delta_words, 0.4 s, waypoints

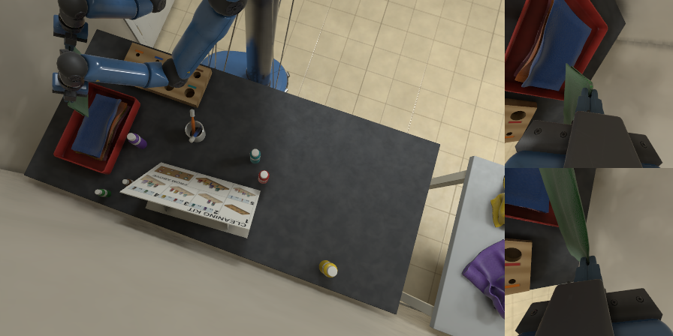R -647 954 612, -55 83 -5, -83 -55 -9, 5. L -627 954 415, -55 84 -5, -83 -55 -8, 5. Base. Camera 1188, 0 98 18, 100 0 0

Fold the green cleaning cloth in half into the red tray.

R right 1 down 3 near 41 cw 10 close 5 L left 33 down 2 near 42 cw 10 close 5 B500500500
